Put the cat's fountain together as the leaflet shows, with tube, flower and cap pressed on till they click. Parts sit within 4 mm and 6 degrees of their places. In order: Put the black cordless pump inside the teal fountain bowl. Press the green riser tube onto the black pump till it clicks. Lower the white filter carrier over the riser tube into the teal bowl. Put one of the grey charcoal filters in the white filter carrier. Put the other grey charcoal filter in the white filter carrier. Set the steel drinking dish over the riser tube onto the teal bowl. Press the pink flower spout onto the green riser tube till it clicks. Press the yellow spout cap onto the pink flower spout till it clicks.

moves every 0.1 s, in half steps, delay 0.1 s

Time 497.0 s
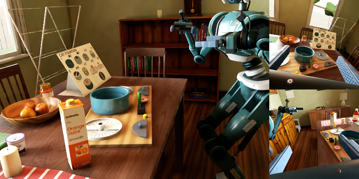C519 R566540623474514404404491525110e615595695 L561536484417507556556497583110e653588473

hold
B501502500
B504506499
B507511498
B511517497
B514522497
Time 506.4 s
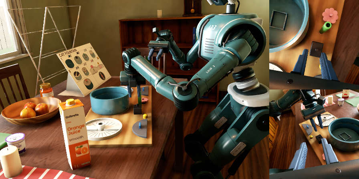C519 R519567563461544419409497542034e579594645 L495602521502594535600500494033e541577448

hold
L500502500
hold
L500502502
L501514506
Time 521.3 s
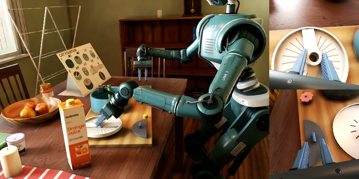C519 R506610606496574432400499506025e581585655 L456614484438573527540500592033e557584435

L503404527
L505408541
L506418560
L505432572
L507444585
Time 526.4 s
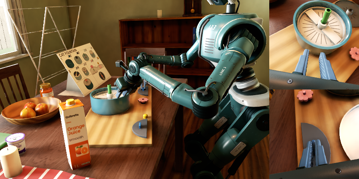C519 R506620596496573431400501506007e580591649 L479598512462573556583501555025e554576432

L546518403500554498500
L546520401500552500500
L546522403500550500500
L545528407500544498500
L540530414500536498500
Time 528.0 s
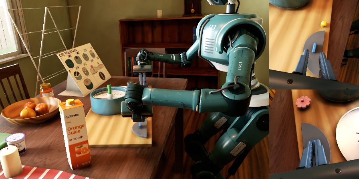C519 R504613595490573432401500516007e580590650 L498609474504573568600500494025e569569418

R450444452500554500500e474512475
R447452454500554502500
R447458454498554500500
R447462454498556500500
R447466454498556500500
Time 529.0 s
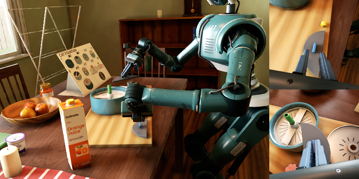C519 R477591571438573470457500590007e557592628 L498609474504573568600500494025e569569418

R442490447500554500500e434452439
R446506450500550502500e440446447
R454524453498542502500e451446457
R471538470498526500500e469460482
R486542489500512500500e487480502
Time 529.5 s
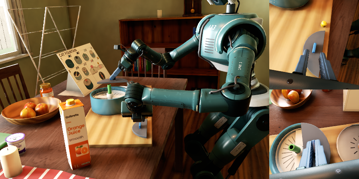C519 R463590557431572501502500600007e542581611 L498609474504573568600500494025e569569418

R498532500e498496510
hold
hold
R500500500
R500502500
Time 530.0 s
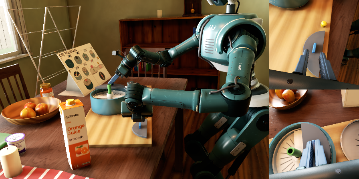C519 R461596556431572505507500600007e540578612 L498609474504573568600500494025e569569418

R501506496
R501512492498498498500e497494504
R501514494e497490508
R500512498e496490509
R500514500e499492508
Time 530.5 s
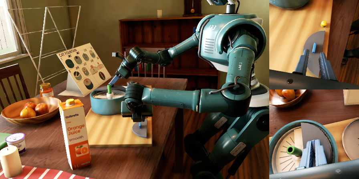C519 R461599555432573503506501600007e539577612 L498609474504573568600500494025e569569418

R500518500e499494508
R502522500e501496508
R502524500e501496508
R500522500e499494506
R500518502e497494506
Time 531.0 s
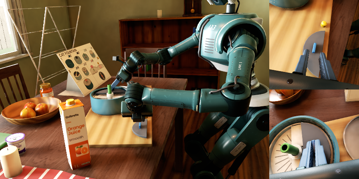C519 R461603555432573504506501600007e539576614 L498609474504573568600500494025e569569418

R500516502500502500500e497494506
R500512500e497492504
R500506500
hold
hold
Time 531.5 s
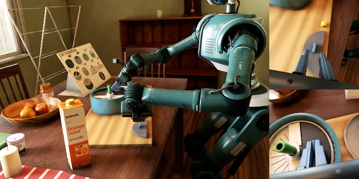C519 R461606555431572504507501600007e539574615 L498609474504573568600500494025e569568418

hold
R500502500500500500515 L500512510
R500500500e495490505 L502526523500502502500
L503540537
R500496502 L505544541500502500489
R506484501498498500500e494482511 L504536535
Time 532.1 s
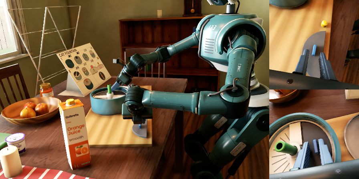C519 R461607555431572504507501600022e538573616 L498614478504573568600500493025e569571419

R513468506500496500500e492466523 L504524523
R524458525500492500500e500466545 L502512511
R532458548500488498531 L501504504500500500486
R533472575500484498500
R530488591500480498500
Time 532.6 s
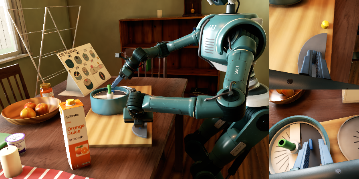C519 R466599560431573500502501600026e538567625 L499620483505573568600500493008e568574421

R527506600500478498500
R523514600500478500500
R519524599500480500500
R517530599502480500500
R512538594502480500500
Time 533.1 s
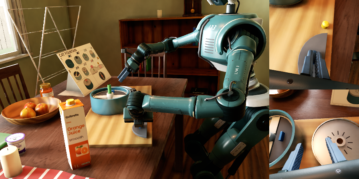C519 R472600585433573488483501599053e555564651 L499619483505573568600500493007e568574421

R507544585500484498500
R500546557500490498500e534492526
R495538530
R494524509
hold
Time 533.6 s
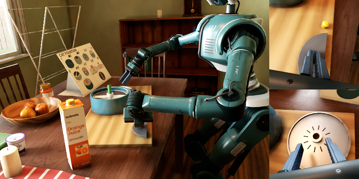C519 R474610603435574481471500596053e567562661 L499619483505573568600500493007e568575421

hold
hold
R500500500 L498482502500496500500
L497460504500490500500
L490434508500474500500
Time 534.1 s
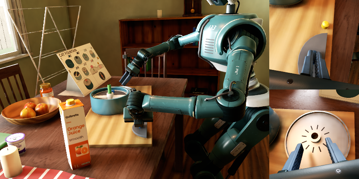C519 R473611603435574481471500596053e567563661 L499618483504573568600500494007e568574421

L483422517500458500500
L472424532502450500500
L464436542502448500500
L459450548502446500500
L456460551500446500500
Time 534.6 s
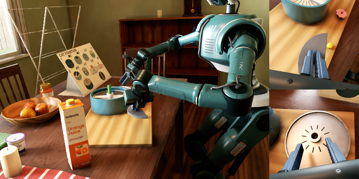C519 R473611603435574481471500596053e567563661 L493601489480573565596500529007e570568417

L456470555500448500500
L454474555502446500500e454528541
L454482555502446500500
L454486555502446500500
L454490555500446500500
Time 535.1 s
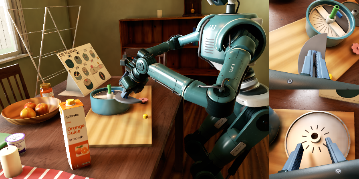C519 R473611603435574481471500596053e567563660 L482593503452573549571500570007e559573425

L452492554500446500500
L451496556500446502500
L451500560500446502500
L450504564500446500500
L452510565500452500500e441484601
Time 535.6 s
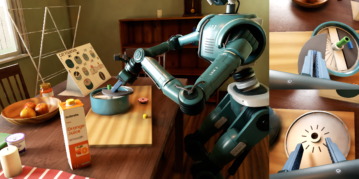C519 R473611603435574481472500596053e567563660 L469591518435573521530500595007e542580448

L463520550500468500500e456470563
L474524532e475474528
L489518514e491488506
hold
L500500498
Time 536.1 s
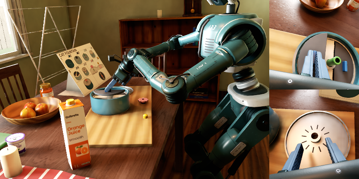C519 R473612603435574481471500596053e567563660 L461595530432573505507500600007e533575463

hold
hold
hold
L498508502
L495514505e496492499
L497516506e495488495
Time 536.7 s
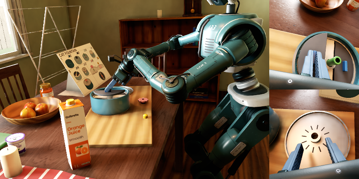C519 R473611603435574481471500596053e567563660 L460596530432573505507500600007e533575463

L498512502e497490493
L500516500e501498494
L500518500
L502522500
L500524500
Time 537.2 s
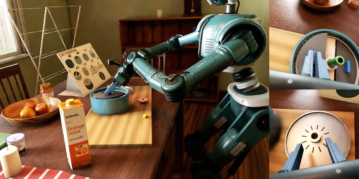C519 R473611603435574481471500596053e567563660 L460600531432573505507500600007e532574462

L500522498500502500500
L498520498
L498516498
L500512500
L500506500
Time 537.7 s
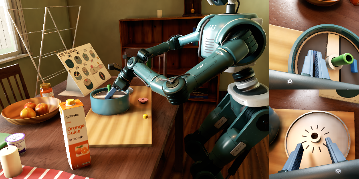C519 R473611603435574481471500596053e567563660 L460605530432573506508500600007e534576462

hold
hold
R488512498 L500502500500500500515
R476524496 L500500500
R465536492
R459540489498500502489 L500496500
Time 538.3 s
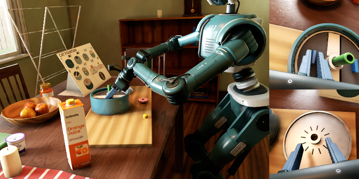C519 R471614603435574481471500596053e565564659 L460606530433574505508500600019e534576462

R465534490 L510486500497502493500
R479524494 L523474498495508485517
R490510498 L546464484492518476500
R498504500502500500460 L567464465491528470500
R500500498500500500460 L581474447495536471500
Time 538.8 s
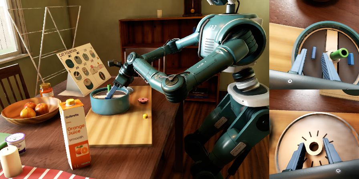C519 R464621601435573480471501596042e560568654 L465601529440580507514502599039e532573460

R500500498500500500465 L585490436498542475500
L587506432504546487500
L589516437510548500500
L591526445512550510500
L590532453513550517500
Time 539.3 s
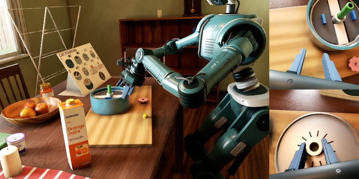C519 R464621601435573481471500596035e560568653 L484598515458588523546499589039e545570436

L589536459513548519500
L584540464511544516500
L561540474508530512500
L535538484505514505500
L516524493
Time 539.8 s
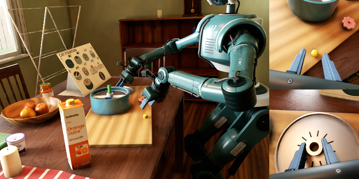C519 R464621601435573480471500596035e560568653 L507608504461577550579500561039e572563414

L505510497500500500500
hold
hold
R500482502
R500460500
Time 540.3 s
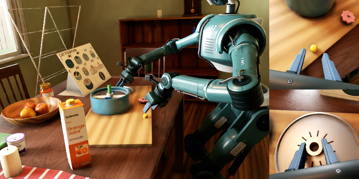C519 R464621601435573481471500596035e560568653 L509611503461577552580500560039e574562413

R498428498
R499406492
R499396484e487460506
R499396471e478458498
R498404453
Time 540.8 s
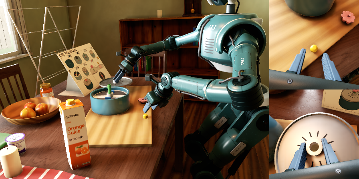C519 R464603599435573480471500596035e559561655 L509611503462577551580500560039e574562413

R497414437
R496430420
R494446408
R494464399
R494478395
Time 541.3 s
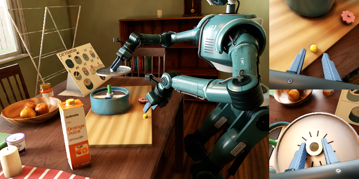C519 R463583581435573480472500596035e548555647 L509611503462577551580500560039e574562413

R495494393500498502500
R495504391e455496423
R496516396
R495522402500500500500
R497528428
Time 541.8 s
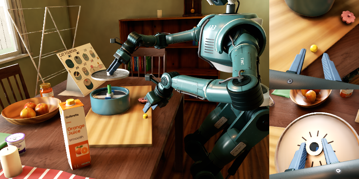C519 R461582554435573480471500596035e536554627 L509611503461577551580500560039e574562413

R498528455
R501518482
R501506494
hold
hold
